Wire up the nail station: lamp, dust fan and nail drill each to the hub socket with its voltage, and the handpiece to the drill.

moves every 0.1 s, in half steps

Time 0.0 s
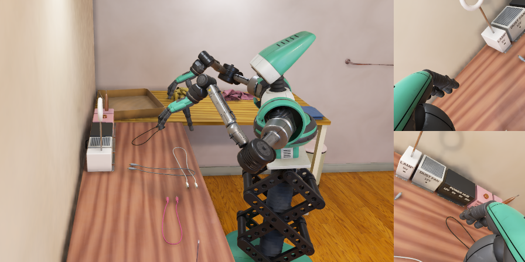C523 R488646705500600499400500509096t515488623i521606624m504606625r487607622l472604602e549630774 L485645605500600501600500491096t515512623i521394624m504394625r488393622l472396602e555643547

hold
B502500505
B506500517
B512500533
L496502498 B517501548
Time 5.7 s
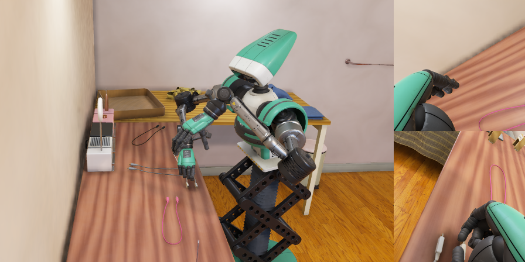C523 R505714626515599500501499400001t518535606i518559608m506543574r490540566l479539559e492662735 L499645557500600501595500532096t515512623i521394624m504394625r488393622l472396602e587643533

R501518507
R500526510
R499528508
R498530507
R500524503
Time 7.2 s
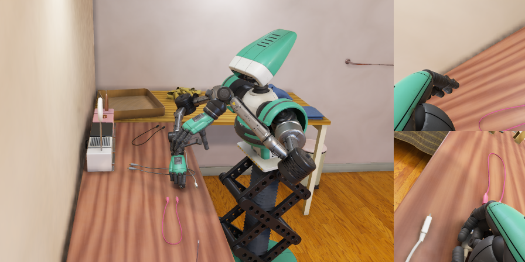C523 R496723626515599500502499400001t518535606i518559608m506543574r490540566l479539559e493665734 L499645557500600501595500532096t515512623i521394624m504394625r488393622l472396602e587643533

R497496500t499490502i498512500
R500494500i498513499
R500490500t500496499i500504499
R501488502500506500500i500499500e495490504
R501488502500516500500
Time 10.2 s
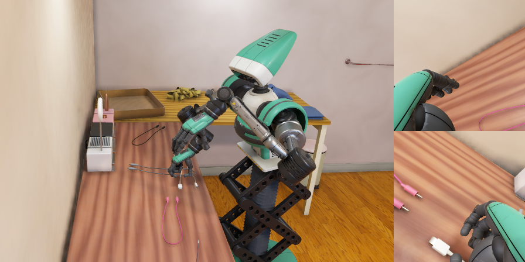C523 R492714627501598482402498480016t517525607i517569608m506543574r490540566l479539559e498679724 L499645557500600501595500532096t515512623i521394624m504394625r488393622l472396602e587643533

R503526488500510500500e502510480
R503532490498512501500e506514482
R502532496498512501500
R502528499500510500500
R502522499500508500500
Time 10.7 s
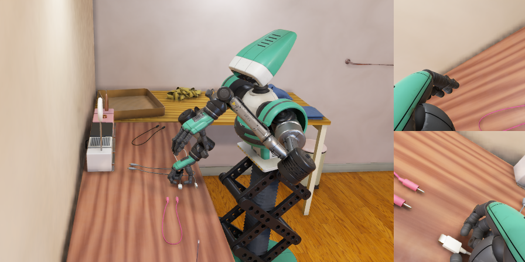C523 R492722625500598482401498490016t517525607i517569608m506543574r490540566l479539559e500682720 L499645557500600501595500532096t515512623i521394624m504394625r488393622l472396602e587643533

R500516500500506500500
R500510500500504500500
hold
hold
hold
Rt500505500i500495500
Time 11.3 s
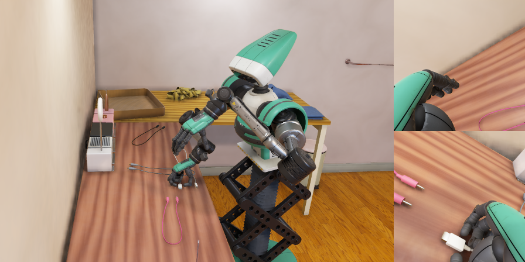C523 R493724625499598481400498493016t517526606i517569608m506543574r490540566l479539559e501683720 L499645557500600501595500532096t515512623i521394624m504394625r488393622l472396602e587643533

hold
Ri500495500
R498502501i501495500
Ri501495500
Rt500501501i501495500
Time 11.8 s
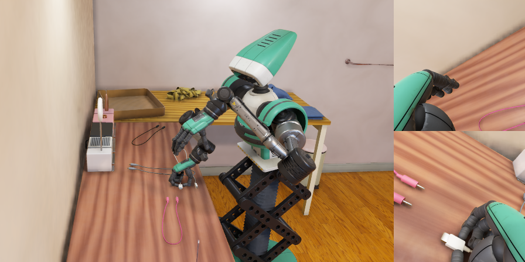C523 R493725625499598481400498493007t518530606i518561608m506543574r490540566l479539559e501683720 L499645557500600501595500532096t515512623i521394624m504394625r488393622l472396602e587643533

Rt500503501i500495500
Rt500500499i500499499r500500499
Rt500502499i500497498m500500498r500500498l500501499
Rt500505497i501495496m500500497r500500497l500500497
Ri501495497m500500497r500500497l501500497
Rt500505498i501493497m500500497r500500497l501500497
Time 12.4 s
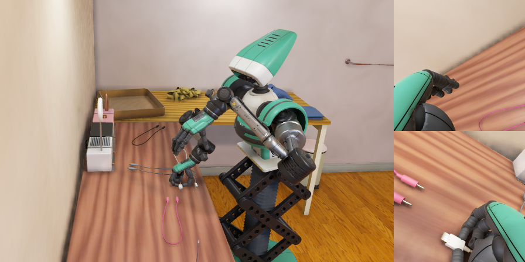C523 R493725625499598481400498493005t518532606i518560608m506543572r490540564l479539557e501683720 L499645557500600501595500532096t515512623i521394624m504394625r488393622l472396602e587643533

Rm500500497r500500497
Rm500500497r500500497l500500498
Rm500500497r500500497l500500498
hold
Rm500500497r500501497l500501498
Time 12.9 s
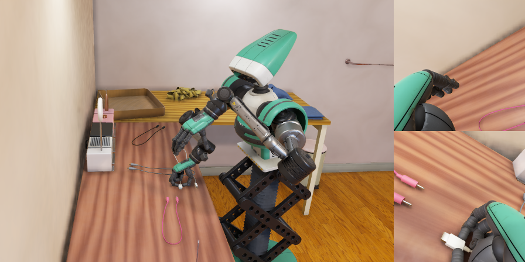C523 R493725625499598481400498493005t518532606i518560608m506543567r490540559l479539554e501683720 L499645557500600501595500532096t515512623i521394624m504394625r488393622l472396602e587643533

hold
Rm500500497l500501498
R498494501t500506497i502491496m500501498r499501499l500501499
R498482501t500507497i502490495m500501498
R493464508t500506497i502491496r500501499l500501499
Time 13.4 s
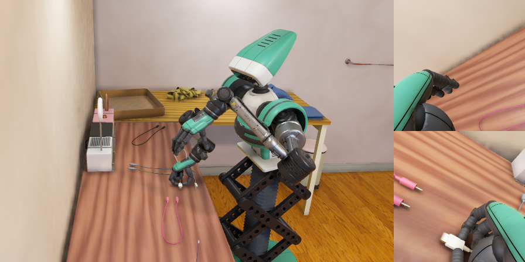C523 R492722625499598481400498494005t518532606i518560608m506544563r490541557l478541551e500683720 L499645557500600501595500532096t515512623i521394624m504394625r488393622l472396602e587643533

R489448519t500503498i501494497m500501499r500501499
R478440540500504500500t500502499i501495498r500502499e485472532
R464438561500510500500m500500501r500501500l500500501e487466551
R452444581500520500500e495466565
R447456591500526500500t500503498i501494497e503468569
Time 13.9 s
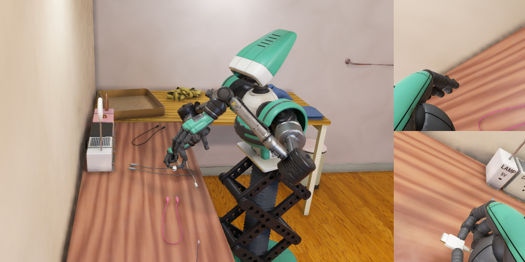C523 R484708640497598481400498503005t518532606i519560609m506545564r490543557l478542552e498676730 L499645557500600501595500532096t515512623i521394624m504394625r488393622l472396602e587643533

R446466593502530499500t500504497i501493496l501500500e510470568
R445474595502532499500t500505497i501492496m500500499e515470567
R443480596502532499500t500506497i501491495e518468568
R443486596500532500500t500503498i501494497r500501499l500500499e521466565
R442488597501532502500t500502498i501495497e524464563
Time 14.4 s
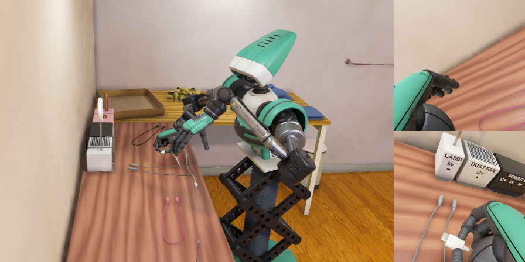C523 R469702665493598483405498531005t518532606i519560609m506545563r490543556l478542551e502668748 L499645557500600501595500532096t515512623i521394624m504394625r488393622l472396602e587643533

R442490597503532500500m500500501r499500500l500500501e527464557
R443492599502532499500i500495497e528464552
R444494597500532500500t499502499e527464547
R443496599500534500500e525466541
R442496597500532500500e524466534
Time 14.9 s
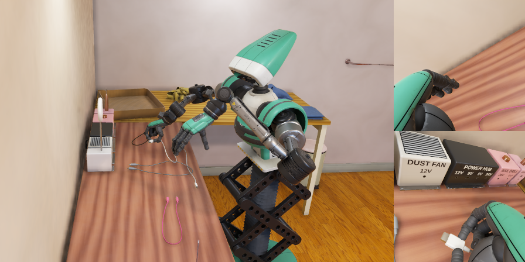C523 R453701691489598486418499558005t518532606i518560608m506545564r489543557l478542552e509658762 L499645557500600501595500532096t515512623i521394624m504394625r488393622l472396602e586643533

R442496597502532499500e522470528
R443498596502532499500e517474522
R445498592501532502500
R448500586501532502500
R457500575500532500500
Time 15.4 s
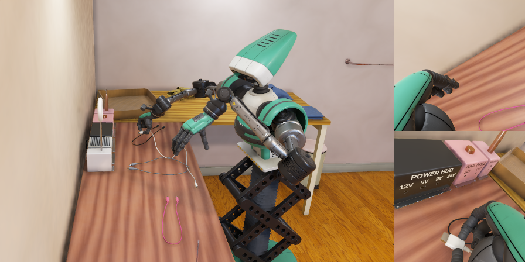C523 R440700713486598489436499577005t518532606i518560608m506545564r489543557l478542552e514652768 L499645557500600501595500532096t515512623i521394624m504394625r488393622l472396602e587643533

R466500560500528500500
R475500543501522502500
R484500525501516502500
R491498512
R497498505
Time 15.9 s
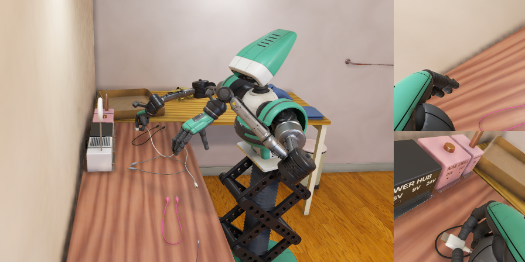C523 R434700723484598492450499587005t518532606i518560608m506545564r489543557l478542552e513652767 L499645557500600501595500532096t515512623i521394624m504394625r488393622l472396602e587643533

hold
hold
hold
R493508498502508499500
R486520496502518499500
R478542492500528500500
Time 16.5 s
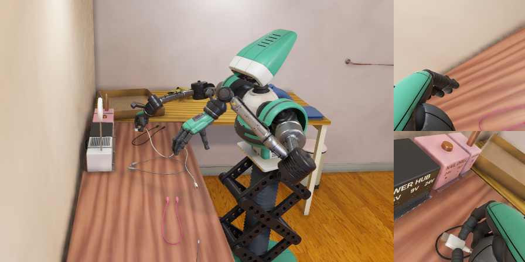C523 R432702723484599494456499590005t518532606i518560608m506545564r489543557l478542552e511655765 L499645557500600501595500532096t515512623i521394624m504394625r488393622l472396602e587643533

R470558491500534500500
R467560490500534500500
R470548491500530500500
R478530495500520500500e477516465
R485516497501512502500
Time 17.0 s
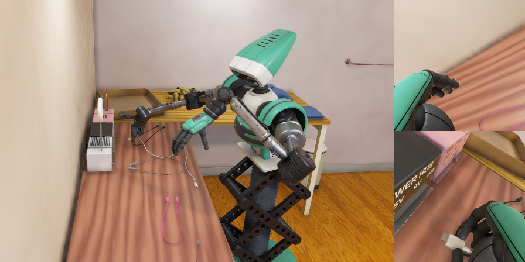C523 R425715721484599497480499598005t518532606i518560608m506545564r489543557l478542552e503664752 L499645557500600501595500532096t515512623i521394624m504394625r488393622l472396602e587643533

hold
R499500498500502500500
hold
hold
R490500500
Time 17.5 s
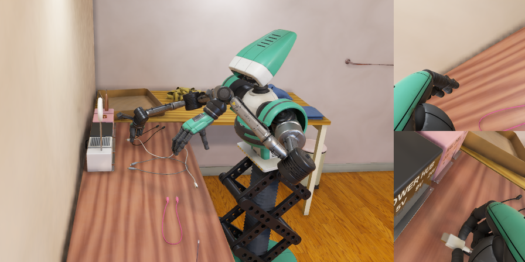C523 R424716721483599498484499599005t518532606i518560608m506545564r489543557l478542552e502665751 L499645557500600501595500532096t515512623i521394624m504394625r488393622l472396602e587643533

R479500499500498503500
R466500496
R458500492498498504500
R455498492498498504500
R458498492
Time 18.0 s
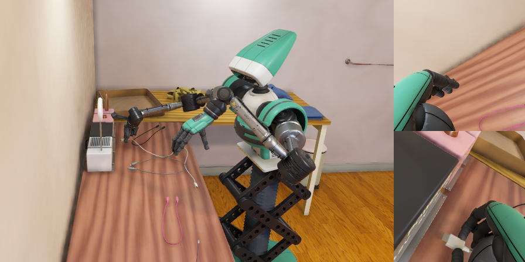C523 R416716720482598497482500598005t518532606i518560608m506545564r489543557l478542552e499665745 L499645557500600501595500532096t515512623i521394624m504394625r488393622l472396602e586643533

R465498494500498503500i501495498
R473498495501498504500
R483498498
R490500497500498503500
R494500499
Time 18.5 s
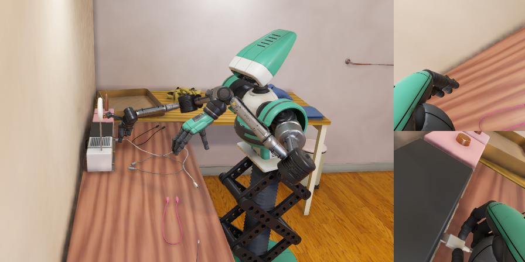C523 R409716718480598497481499598005t517532606i518560608m506545564r489543557l478542552e496665740 L499645557500600501595500532096t515512623i521394624m504394625r488393622l472396602e586643533

R493500501
R492498499
R492498499
hold
Rt500502498i501494497
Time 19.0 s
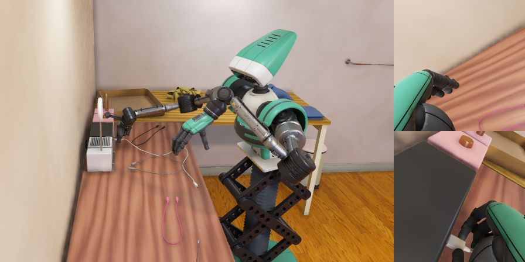C523 R407716718479598497481499598005t517533606i518560609m506545564r489543557l478542552e495665739 L499645557500600501595500532096t515512623i521394624m504394625r488393622l472396602e586643533

R499500498t500503498i501493497
Rt500504497m500500499l500500499
Rt501508496i502489495m501500500l501500500
R499500498t502516491i504482489m500500501r500500501
R498500497498502501500t504525483i506474480
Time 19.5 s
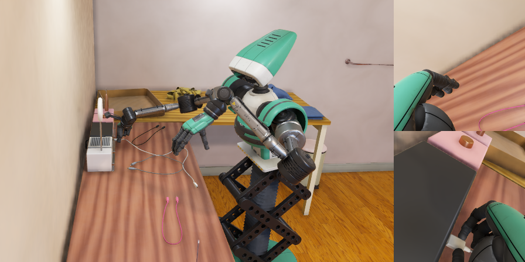C523 R407716718479598497481499598005t517533606i518560609m507545564r489543557l478542552e495665739 L499645557500600501595500532096t515512623i521394624m504394625r488393622l472396602e586643533

R495500497t505528480i507472477m499500500r501500500
R493500495498504501500t504529479i507471476m500500499r500500499l500500499
R491500495498504501500t505529479
R488500494497504502500
R485500494498504504500i507470475m500500499
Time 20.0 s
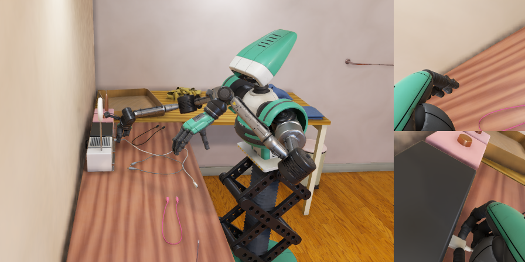C523 R406716718478597496484500599003t515535605i518560608m506545564r490543557l478542551e495666737 L500644557500600501595500532096t515512623i521394624m504394625r488393622l472396602e586643533

R486500496498504504500
R485498494497504502500
R484500492497504502500t508526481i507471477r500501499
R481500492498504504500
R480500490498504504500
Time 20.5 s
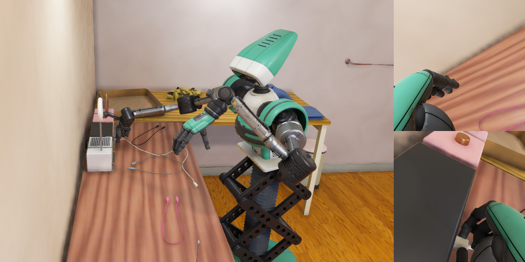C523 R405716718475597495488502599002t512536605i518561608m506545563r490543556l478542551e494666736 L500644557499600501595500532096t515512623i521394624m504394625r488393622l472396602e586643533

hold
hold
hold
hold
R492500496t504515491i503483491
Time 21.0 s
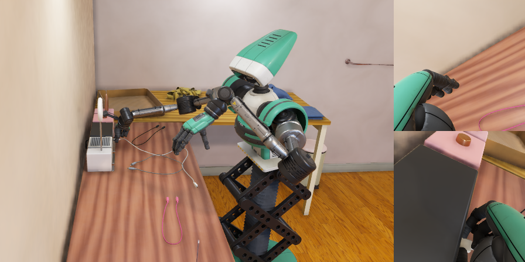C523 R403716717474596495490502599002t513536605i518561607m506545563r490543556l478542551e494666735 L500644557500600501595500532096t515512623i521394624m504394625r488393622l472396602e586643533

R496500498t499500500i500499500
R497500500t500499500i500501500
R502500499t501498500
R515502503508496494500t501498500i499501499
R529504505516492488500t500497500i499501499
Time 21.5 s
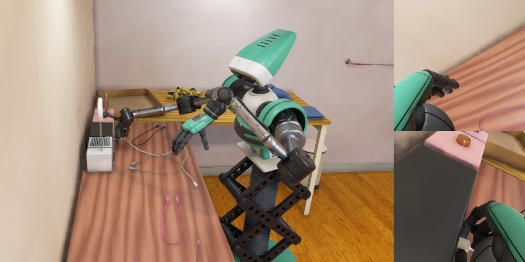C523 R404716717475597496488501599006t513534606i518563608m506545563r490543556l478542551e494666736 L499645557500600501595500532096t515512623i521394624m504394625r488393622l472396602e587643533

R533504507517490486500t500496500i499503499e504496512
R528502506514494492500e503494513
R515500503m500500501r500499501l500500501
R506502501502498499500t503499500i500500501m500499505r500498503l500499504
Rt504499501m500498507r500498507l500499503
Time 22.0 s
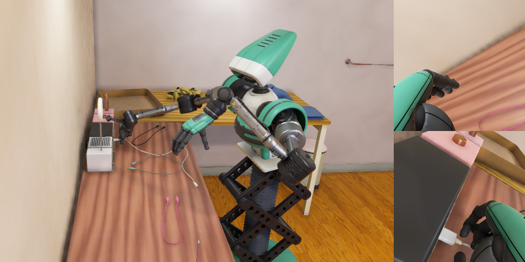C523 R410717719481598505483492598011t514529606i517566608m506544566r490542558l478541553e495665738 L499645557500600501595500532096t515512623i521394624m504394625r488393622l472396602e587643533

Rt504502501i500498501m500499510r500498509l501498508
Rt503504501i501495500
Ri501495500
Rt501503500i501495500
Rt500502500i500495500
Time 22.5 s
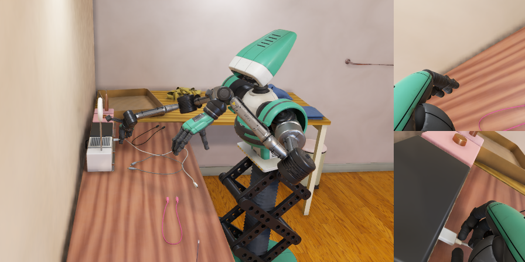C523 R410717719481598504483492598003t518533607i518560608m506543574r490540566l479539560e495665738 L499645557500600501595500532096t515512623i521394624m504394625r488393622l472396602e587643533

Ri500495500
Rt500502500i501495500
Rt500503500i501495500
Ri501494499
Rt500503500i500499500
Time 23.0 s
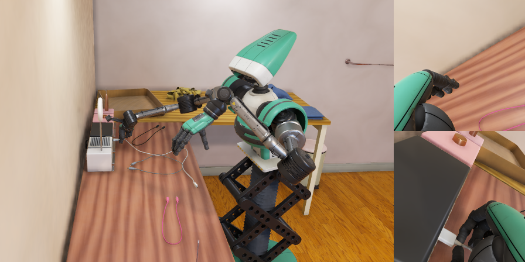C523 R410717719481598504483492598000t518536607i519554609m506543574r490540566l479539560e495665738 L499645557500600501595500532096t515512623i521394624m504394625r488393622l472396602e586643533

Rt500500499i500498499
Rt501504497i501494497m500500498r500500498l500500498
Rt501507495i502490494m500500497r500500497l501500497
Rt501509495m500500497
R500498500i502491495m500500497r500500497l501501497
Rm500500497r500500497
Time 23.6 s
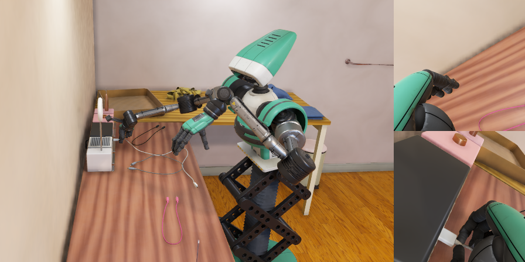C523 R410717719481598504483492598000t518537606i519552608m507543571r490540563l479539557e495665738 L499645557500600501595500532096t515512623i521394624m504394625r488393622l472396602e586643533

Rm500500497l500500498
Rm500500497r500500497l500500498
hold
Rm500500497r500501497l500501498
hold
Rt501510495i502490494m500500497r500501498l500501498
Rm500501498r500501498l500501498
